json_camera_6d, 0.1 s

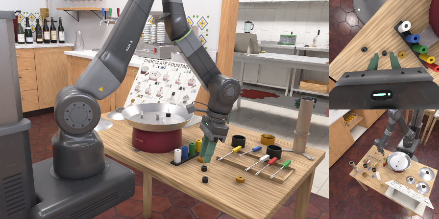R 129 149 940, -23 94 24, -19 -29 94, 32. Base. Camera 1219, 3 -96 -29
{"arm": {"position": [0.129, 0.149, 0.940], "rotation": [-0.955, -0.170, -0.242, -0.186, -0.288, 0.939], "gripper": 0.032}, "base": [0.000, 0.000, 0.000]}

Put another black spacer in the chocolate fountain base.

{"arm": {"position": [0.128, 0.163, 0.944], "rotation": [-0.954, -0.168, -0.250, -0.195, -0.288, 0.938], "gripper": 0.032}, "base": [0.000, 0.000, 0.000]}
